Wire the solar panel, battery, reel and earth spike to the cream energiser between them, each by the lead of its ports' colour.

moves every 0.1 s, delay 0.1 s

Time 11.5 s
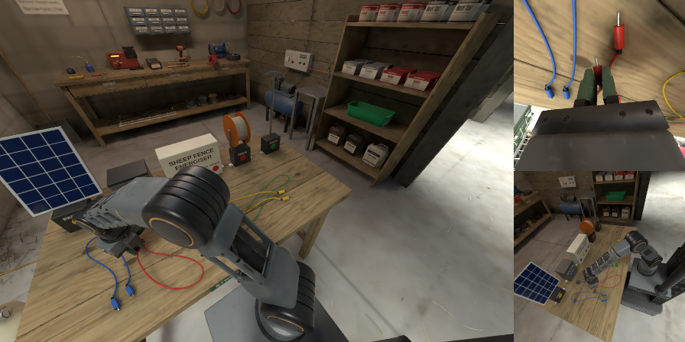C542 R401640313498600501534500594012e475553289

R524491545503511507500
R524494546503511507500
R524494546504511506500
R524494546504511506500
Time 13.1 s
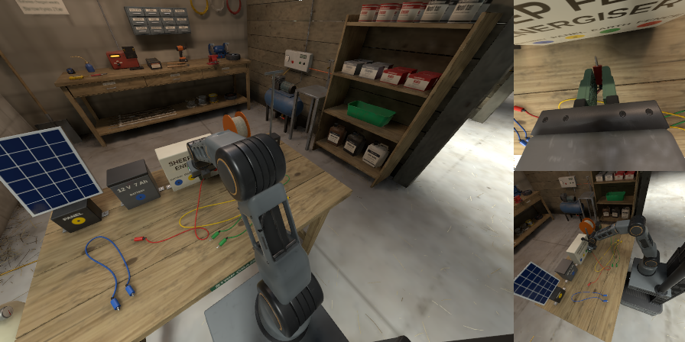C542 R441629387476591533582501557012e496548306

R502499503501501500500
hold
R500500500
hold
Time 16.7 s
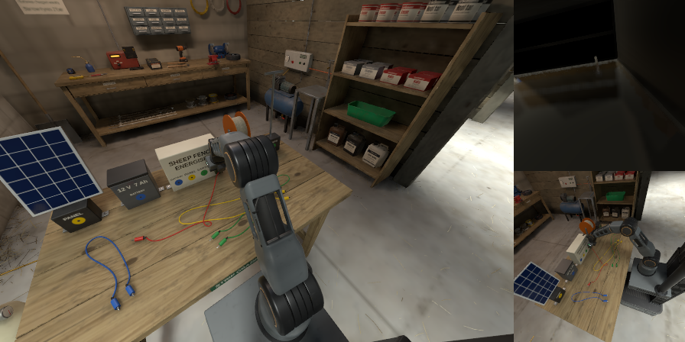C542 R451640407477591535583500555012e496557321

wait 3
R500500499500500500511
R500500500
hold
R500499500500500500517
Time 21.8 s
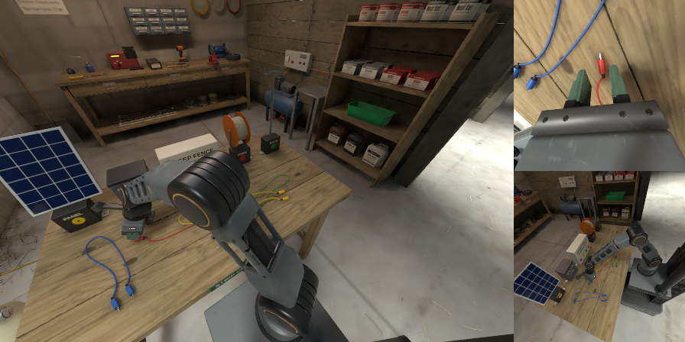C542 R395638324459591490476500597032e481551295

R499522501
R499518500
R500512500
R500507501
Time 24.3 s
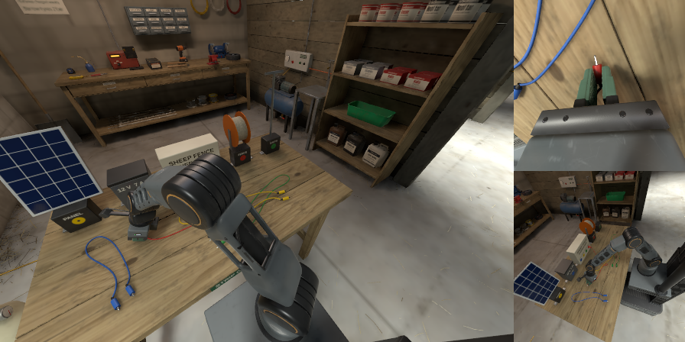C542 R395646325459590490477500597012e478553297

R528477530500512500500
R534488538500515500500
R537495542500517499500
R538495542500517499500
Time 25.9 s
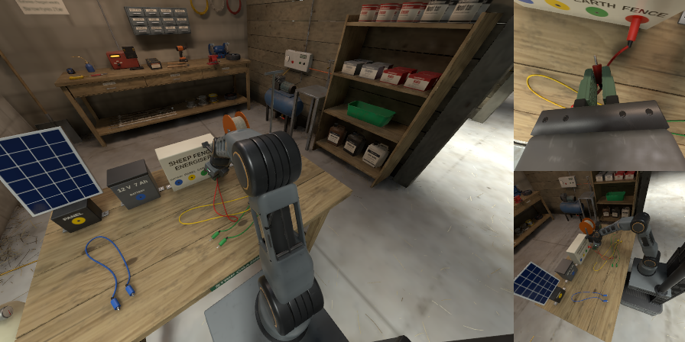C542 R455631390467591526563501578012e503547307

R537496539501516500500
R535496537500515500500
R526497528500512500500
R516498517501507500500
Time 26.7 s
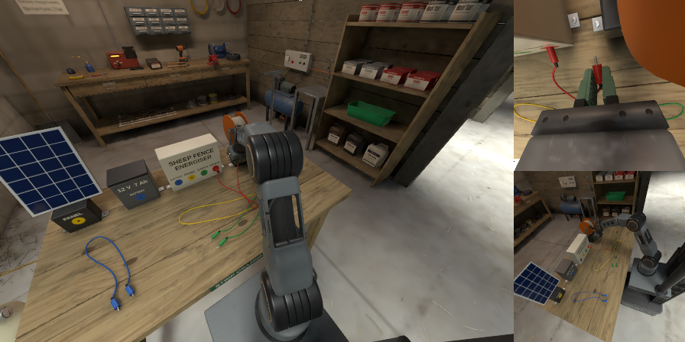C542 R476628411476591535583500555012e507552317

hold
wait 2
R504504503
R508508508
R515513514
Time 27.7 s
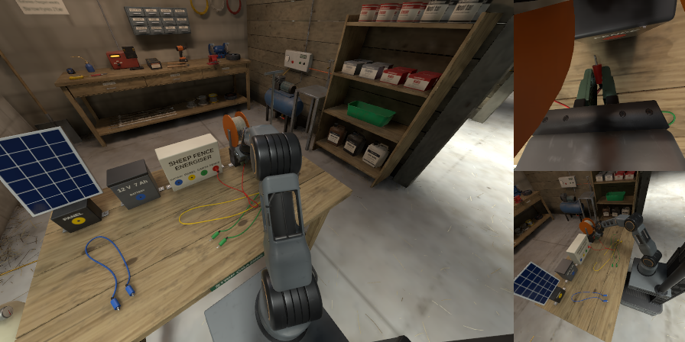C542 R484636418477591535583500556012e509556324

R504508514
R498503511
R496501509
R495500507
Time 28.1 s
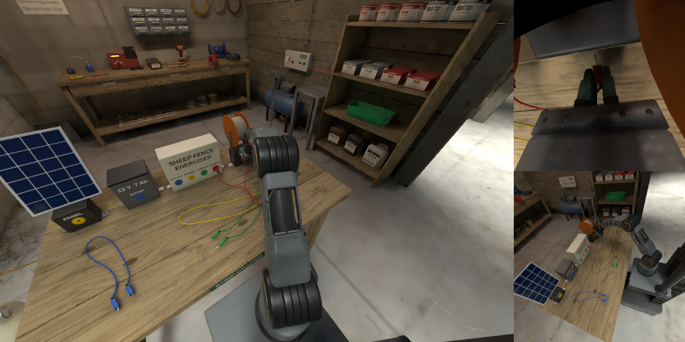C542 R487640424477591535583500555012e509561329

R495500507
R495499506
R496499505501500501500
hold
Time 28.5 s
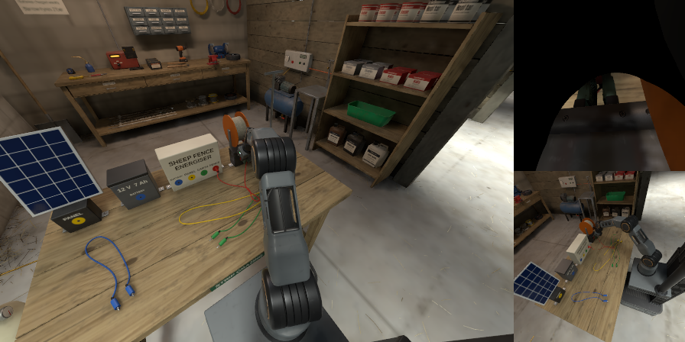C542 R485640427477591534583500555012e508563332

hold
R497499504
R495498506
R494499507
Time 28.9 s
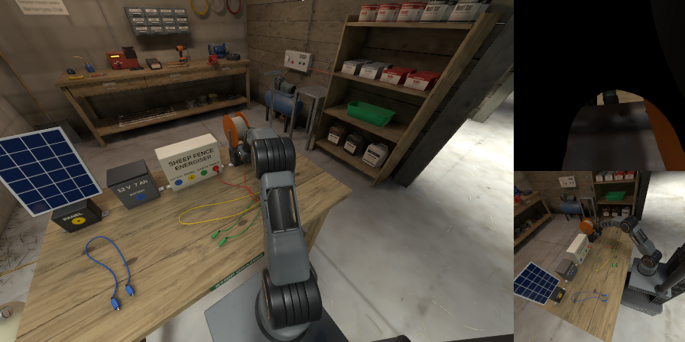C542 R484640428477591534583501555012e508563332

R494499507
R494499507
R493498508
hold
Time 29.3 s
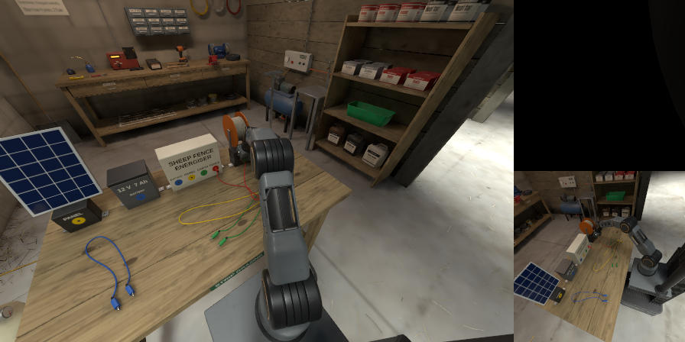C541 R484640429477592533583501555012e507565333

R494499508
R493499508503500501500
hold
hold
R496500504
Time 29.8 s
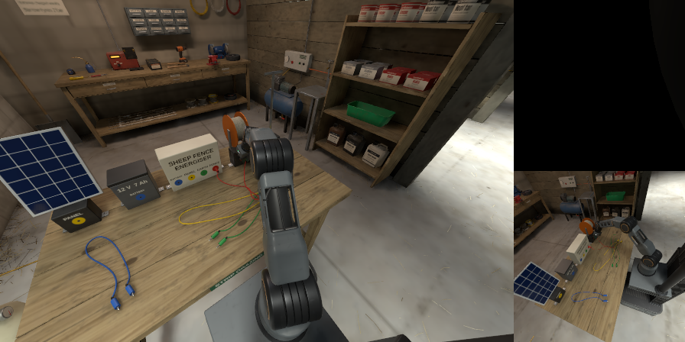C541 R483640429478592533584501555012e507565334

R499500501
R500501500
R500501499
hold
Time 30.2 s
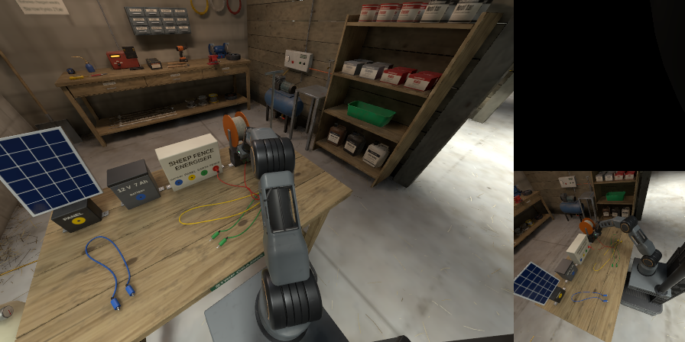C542 R484640428477591535584500555012e508564332

hold
R499501500500500500512
hold
R499501500
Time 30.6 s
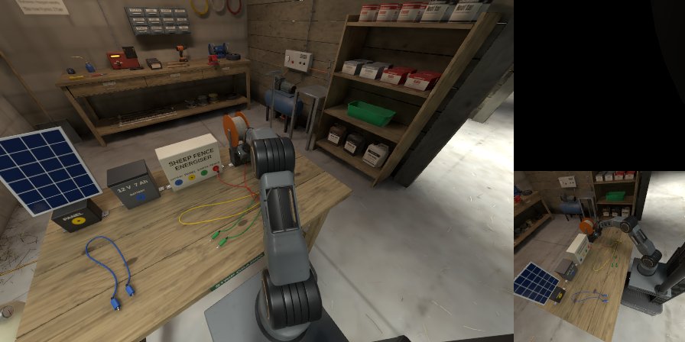C542 R484640428477591536584500555014e508563332

R500499500500499500514
R501494498
R503488496
R506479491
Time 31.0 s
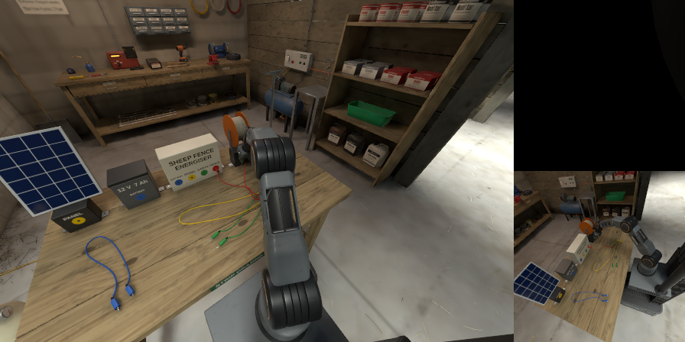C542 R484638427477591535583500555032e508563331

R509473487
R512469483
R513471482
R510478486
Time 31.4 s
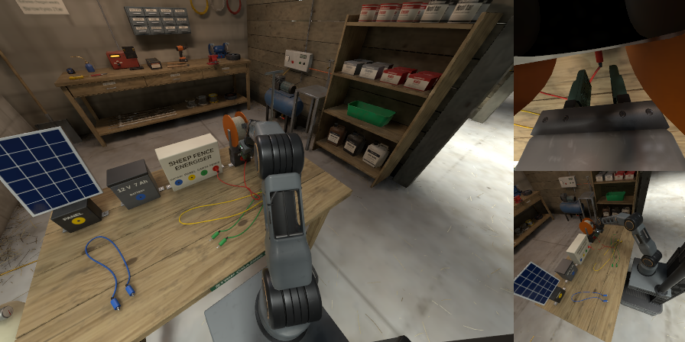C542 R488627421477591536583500555032e510557325

R506486491
R503493496
hold
hold
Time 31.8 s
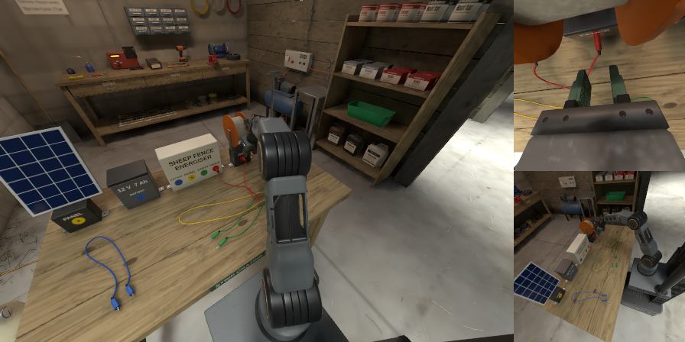C542 R491621418477591535583500555032e512552319

hold
hold
R496501494500496500500
R490502486500490500500
R482502475500482500500
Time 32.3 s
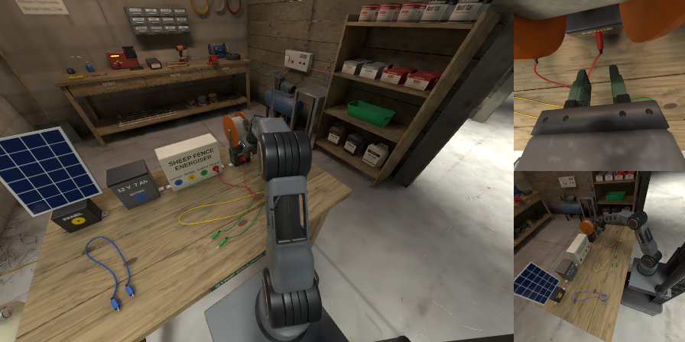C542 R490622416475591534581500559032e512552319

R476503466500474500500
R472504459500469501500
R471505456499468501500
R470505456499468500500
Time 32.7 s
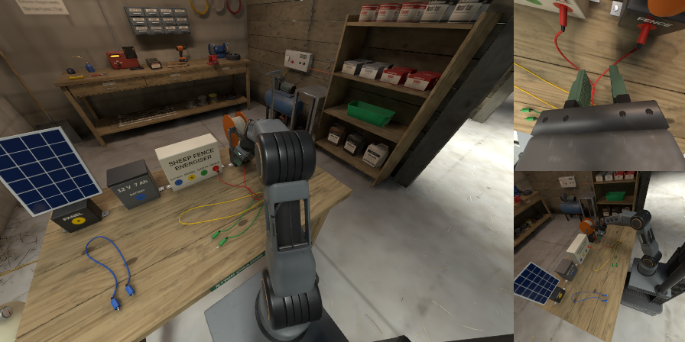C542 R479623402464590523553500585032e511549313

R470505455500467500500
R471504455500467500500
R471505455500467500500
R471505456499467500500
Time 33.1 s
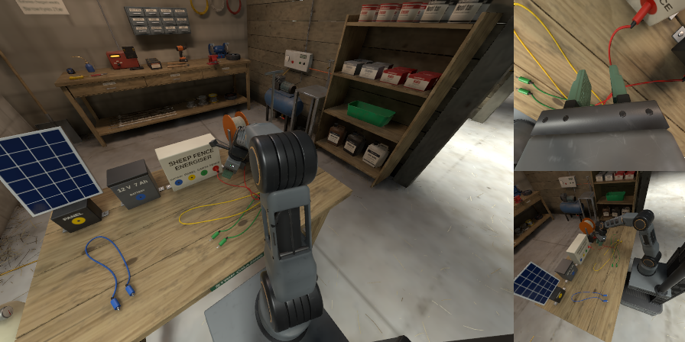C542 R467625383458591504508500600032e509546307

R472505455499467500500
R472504455500467500500
R473504455500467500500
R473505456499467500500
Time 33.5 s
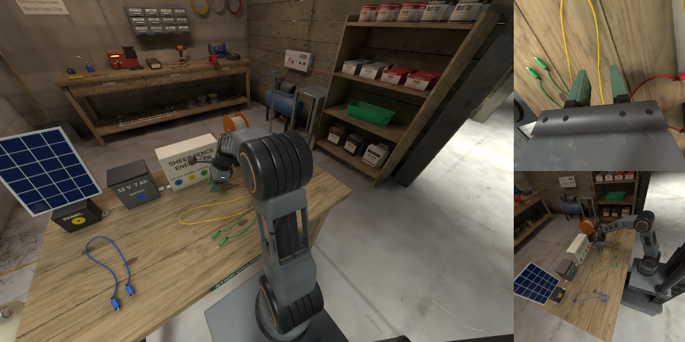C542 R454627364461591484461500592032e506545303

R473505456499467500500
R473505456500467501500
R474504457500468501500
R474504457500468500500
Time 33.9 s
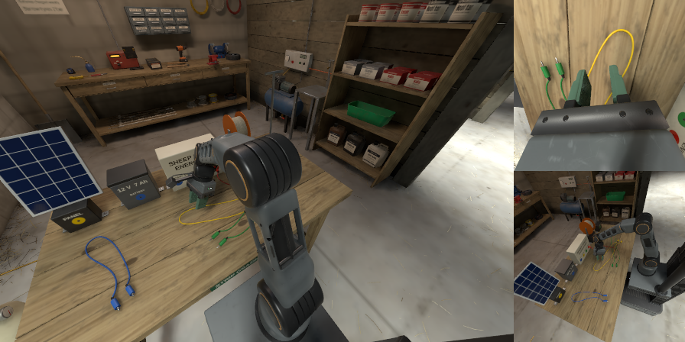C542 R443629345473591467422499563032e501545300

R474505457500467500500
R474505458500467500500
R475504459499468500500
R474504458499468500500
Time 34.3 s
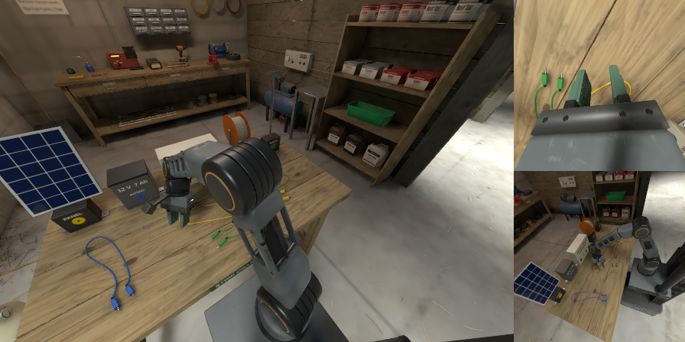C542 R432631327492591459402500519032e494546298

R474505458500468500500
R474504458500468501500
R475504460500468501500
R475504460500468500500
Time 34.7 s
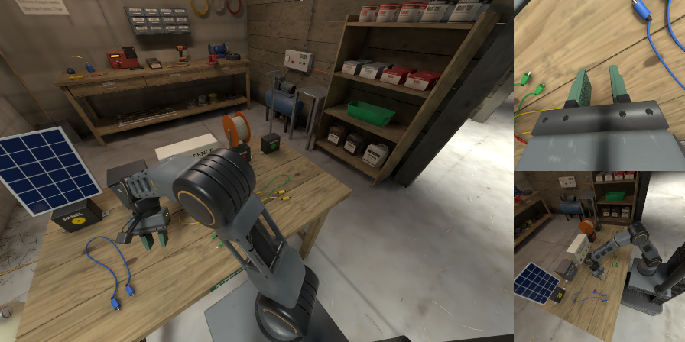C542 R421633309512591459404500472032e484549295

R474505460500468500500
R474505461500469500500
R476504465500471500500
R483503474499479500500
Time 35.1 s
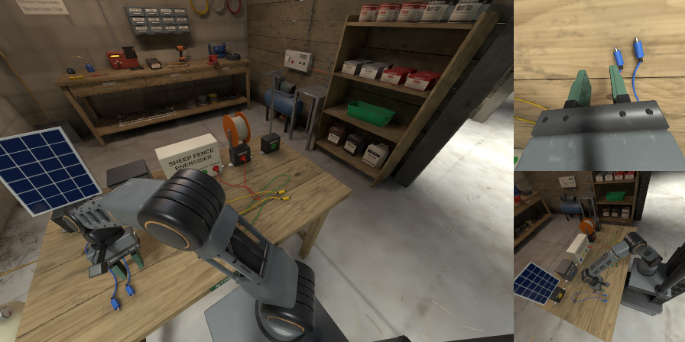C542 R410635292529591470427500431032e472555289

R489502483499487501500
R495501493500494501500
R498500497500498500500
hold
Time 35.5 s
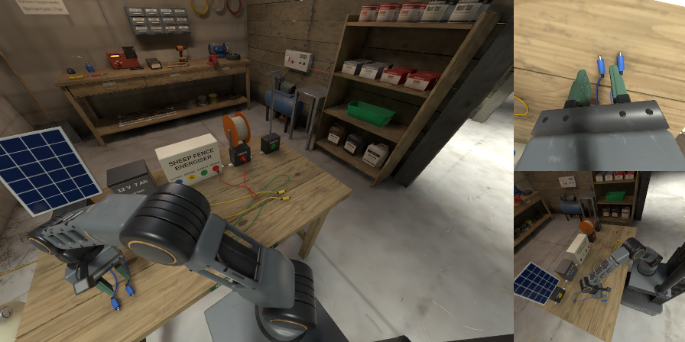C542 R405636286534591475441500419032e466559285

hold
hold
R500505500500500500496
R500511500
R501518499
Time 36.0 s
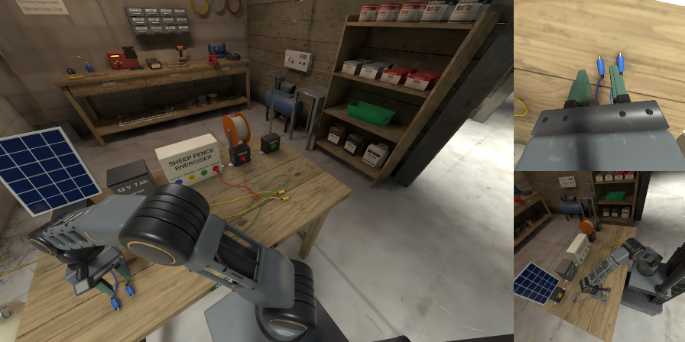C542 R405637286534591475441500420032e466559285

R501523498
R500522498
R499518500
R500512500
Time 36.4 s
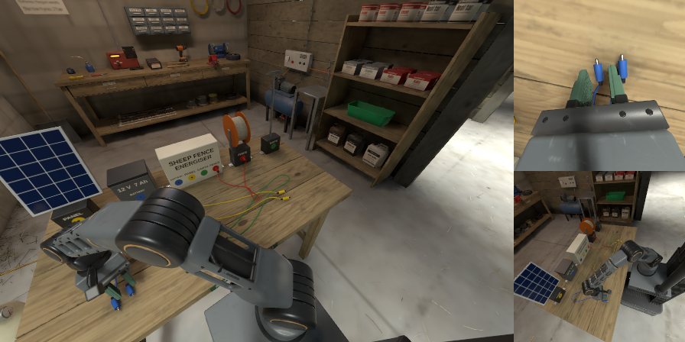C542 R406646285534590475441500419028e463562285

R500508500
R500504500
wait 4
R500501501500500500494
R501500501500500500472
hold
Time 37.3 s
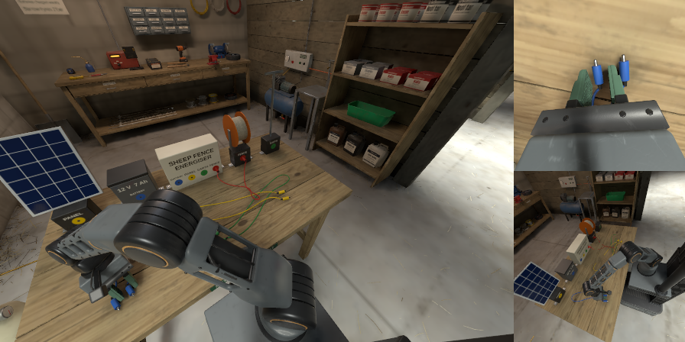C542 R405649285534591475441500420028e462563285

hold
hold
hold
hold
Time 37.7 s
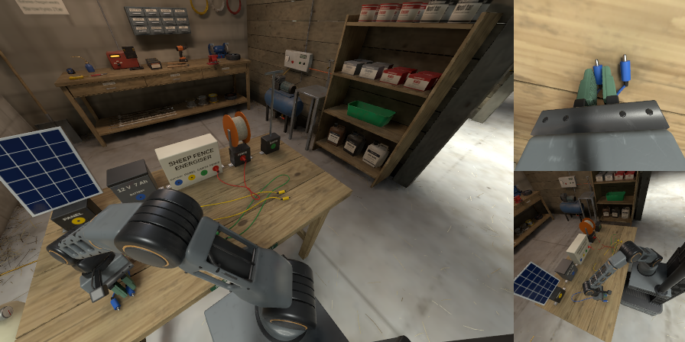C542 R406649286534591475441500420012e462563285

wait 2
R500494500
R499485501500502501500
R496476505500510501500
R493473510500520500500
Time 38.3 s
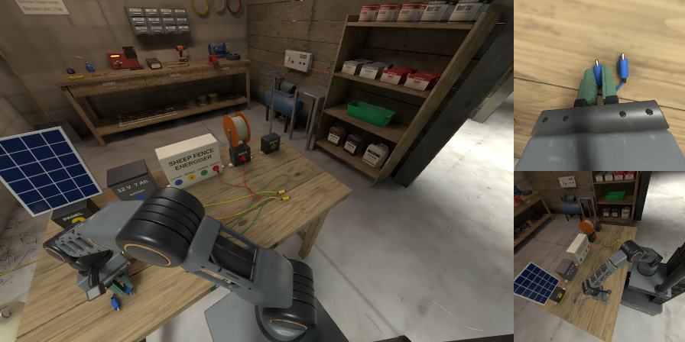C542 R405645286533591474438499421012e463562285

R491478514500527499500
R490486515500530499500
R489492515499531500500
R488495516500532501500
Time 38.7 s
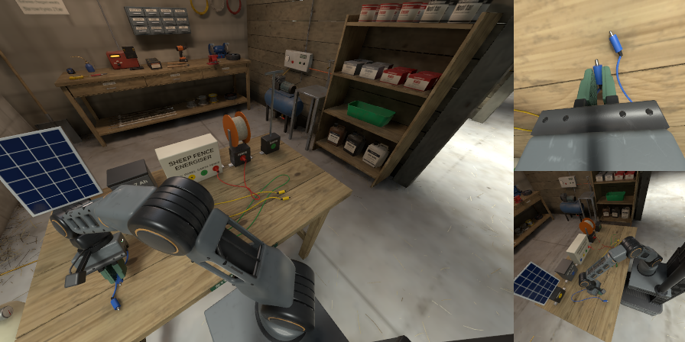C542 R401637292521591463413500451012e467559289

R488497516500531500500
R489497516500531500500
R488497517500531500500
R488497517500532500500
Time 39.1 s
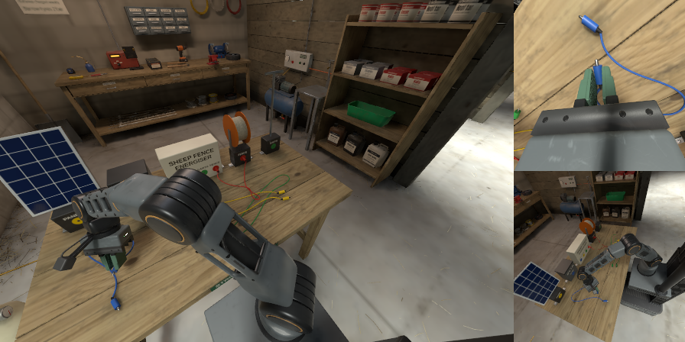C542 R397635299502591458400500496012e469558292

R488497517500532500500
R489497518500531500500
R489497518500531500500
R488497518500531500500
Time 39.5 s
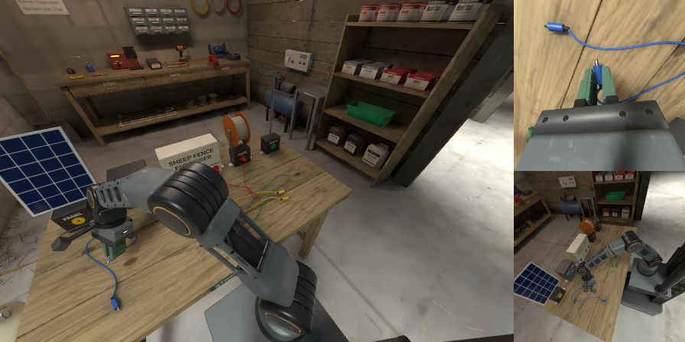C542 R391634306483590461409500541012e472556294

R489496518500532500500
R489497518500532500500
R489497519500531500500
R489497519500531500500
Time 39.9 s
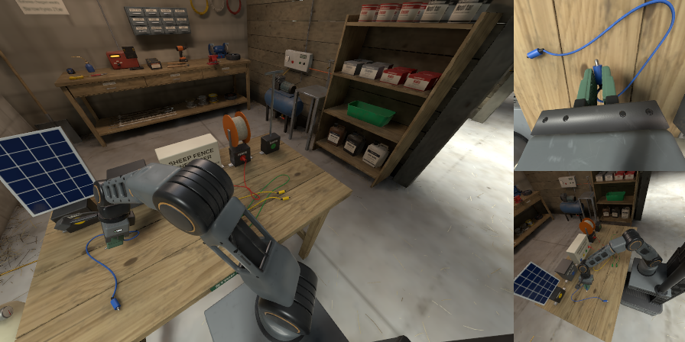C542 R387633314467590473437501578012e474555295

R490496520501532500500
R490496519501532500500
R490497519500531500500
R491498519500531500500
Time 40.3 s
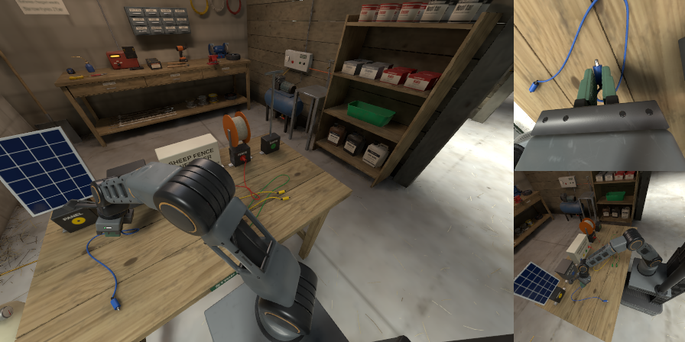C542 R382631322459591491479500598012e475554294

R491497520500532500500
R491496519500532500500
R491497519500532500500
R492497519500532500500
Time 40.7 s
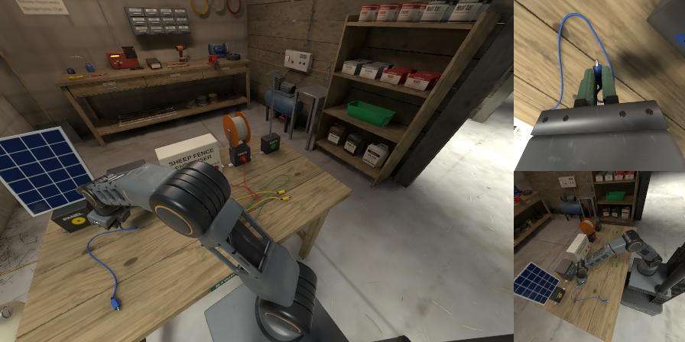C542 R378630330459591510524500597012e473556294

R492497520500532500500
R492496519500532501500
R493497518500531501500
R494497516500528500500
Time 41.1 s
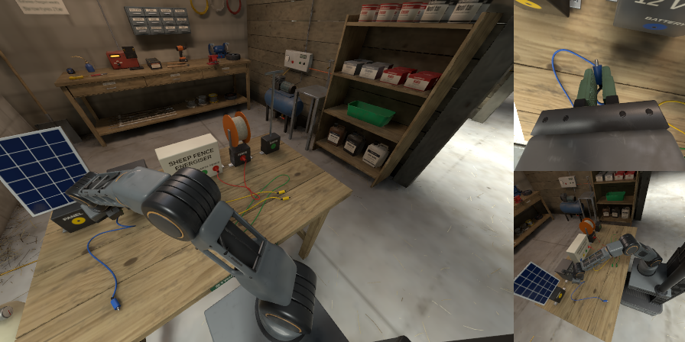C542 R375629339468591527565500576012e468560295

R495498513500521500500
R497499508500513500500
R499499504500506500500
R500500501500502500500
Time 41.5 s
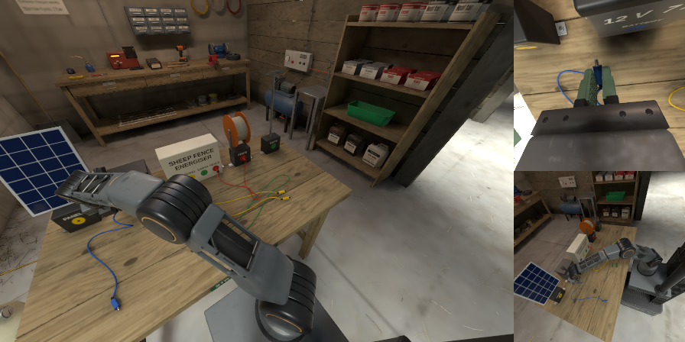C542 R373628343476591535583500556012e463565296

hold
hold
R500499500
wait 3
R504504504
R508508509
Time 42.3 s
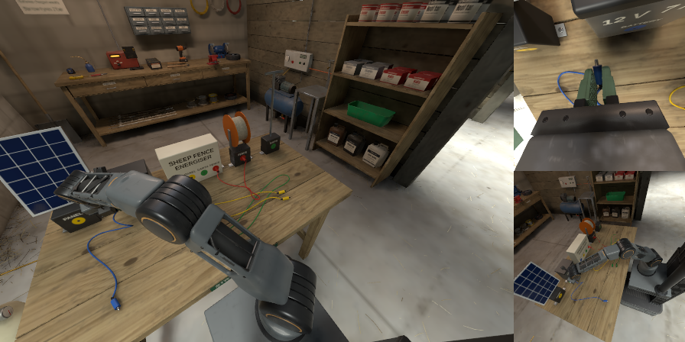C542 R373628343476591535583500555012e463565296

R513513516
R517517521
R520520523
R518519522500501500500
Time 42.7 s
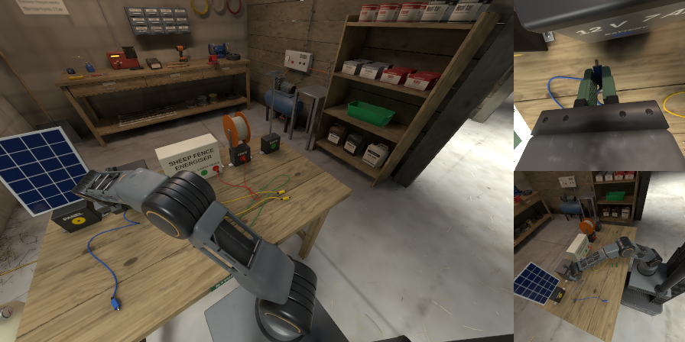C542 R378633349476591535583500555012e465564299

R511514519
R505509516
R499503512
R496500510
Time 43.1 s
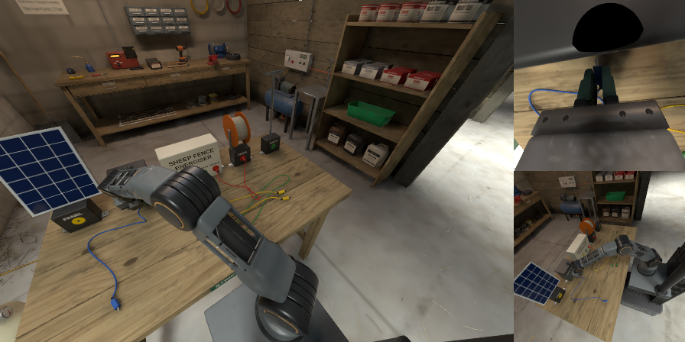C542 R383639357477591535584500555012e466565302

R495500509
R496501507
R496501507
R496501507
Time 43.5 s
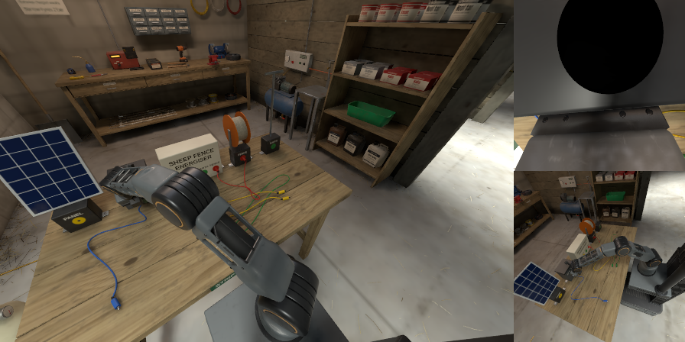C542 R382639361477591535584500555012e464567305

R496501507
hold
R498501507
hold
hold
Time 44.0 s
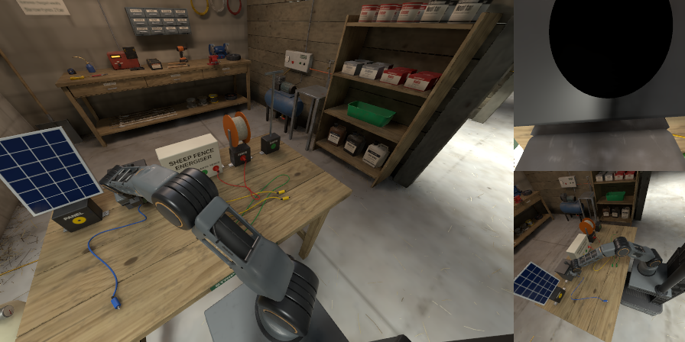C542 R381639361477591534584500555012e464568305

R497500508
R497500510
R497501510
R498501509
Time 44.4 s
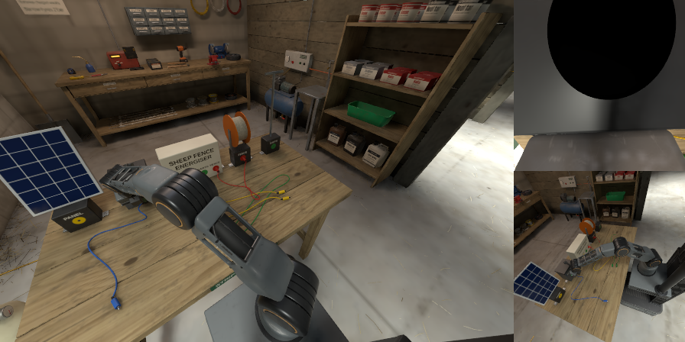C542 R381639362477591534583501555012e463569306

R497501510
R497501511
hold
hold
hold
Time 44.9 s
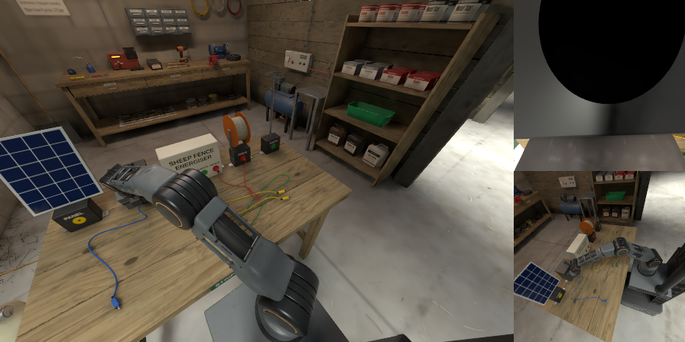C541 R381639362478592533584500555012e463570306

R498500506
R500500502
R501500500
R501499500
hold
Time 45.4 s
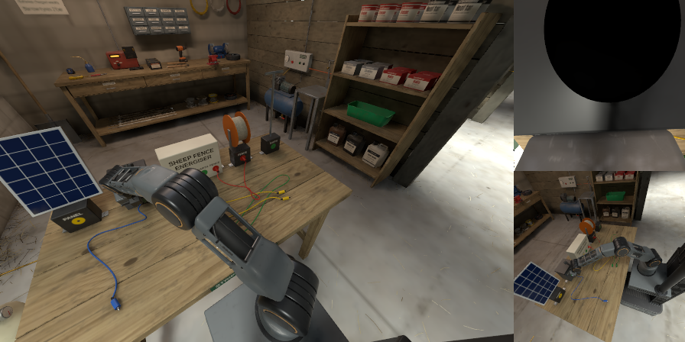C542 R381640361476591534583501555012e464568305

R501499500
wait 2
R500499500500500500512
R500500500
hold
R500499500501500500520
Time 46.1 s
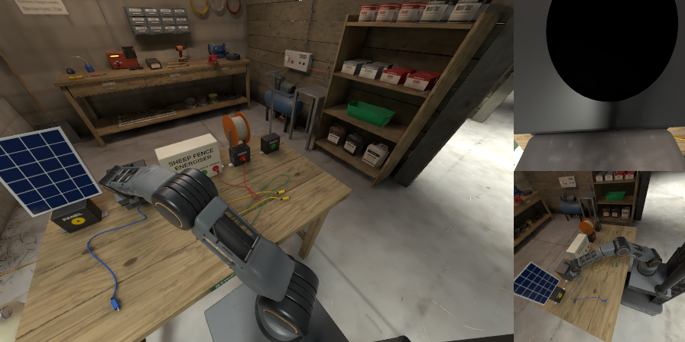C542 R381640361476591535583501555012e464568305

R501494499
R503488496
R507480492
R510473488
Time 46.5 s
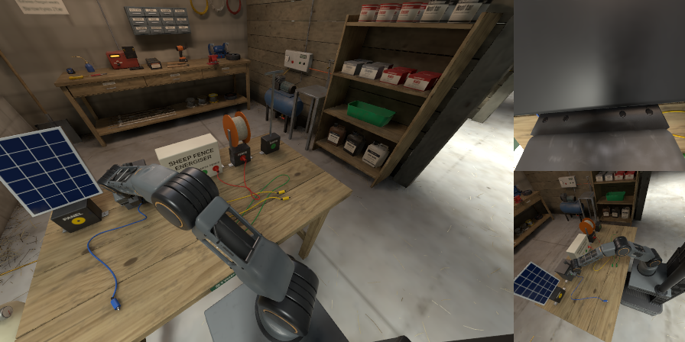C542 R381637361476590535583500555032e465567304

R512470484
R513471482
R510478486
R507485491
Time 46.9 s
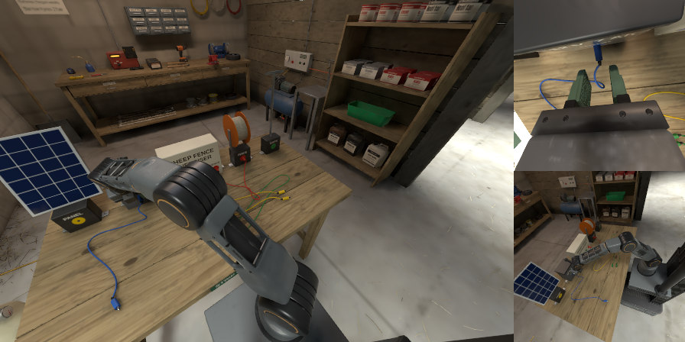C542 R386625354476590536583500555032e471559299

R503494496
R501498498
hold
hold
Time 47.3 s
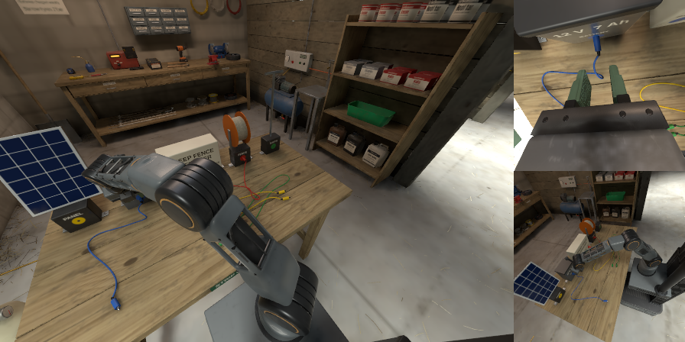C542 R388621352476590535583500555032e474556297

hold
R500501497500496500500
R500501493500490500500
R501502486500482500500
R501504480500474500500
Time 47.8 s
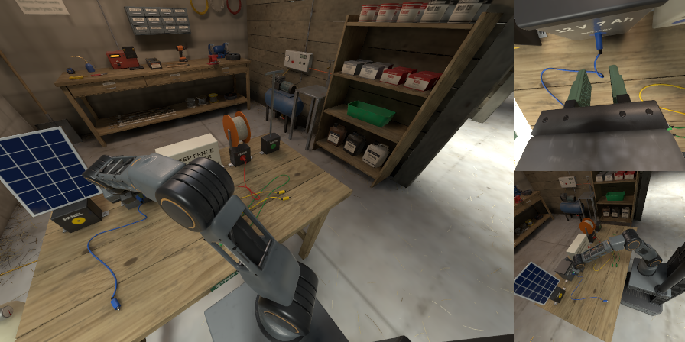C542 R388622350474590534580500560032e475555297

R501504476500469500500
R501504475500468500500
R502505475500468500500
R502505475499467500500
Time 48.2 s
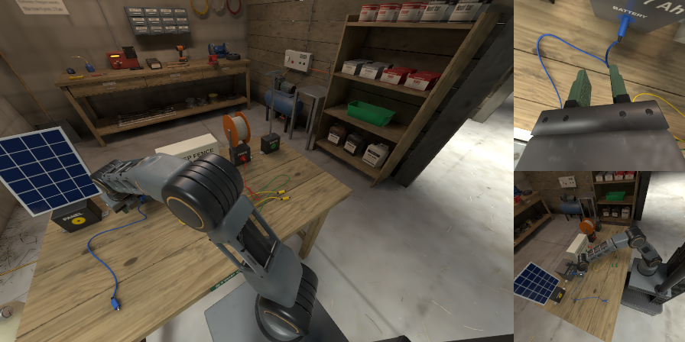C542 R388623341463590521548500588032e479552295

R503505475499467500500
R503504475500467500500
R503504474501467500500
R503505474500467500500
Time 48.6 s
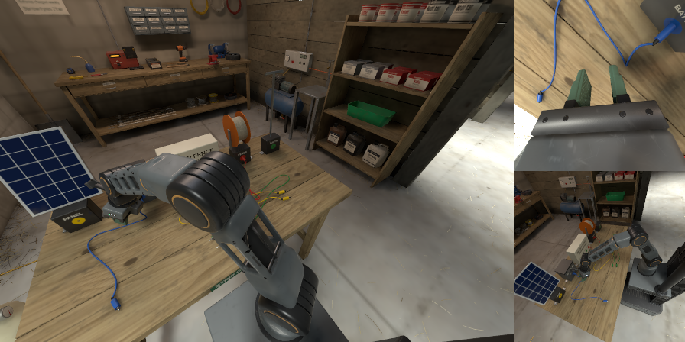C542 R389625330457590501503500600032e481550294

R503505474500467500500
R504505474500467500500
R505505475500467500500
R505505475500467500500
